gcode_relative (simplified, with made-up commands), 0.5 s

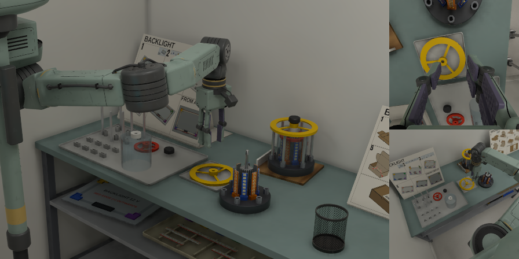R 666 -250 144, 0 -1 -100, -98 17 0, 43. Camera -604 -1301 827, 70 61 -37, 67 -75 2

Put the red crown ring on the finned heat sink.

G91 G1 X20.2 Y137.5 Z-24.2 A-0.2 B0.1 C1.9 S39.9
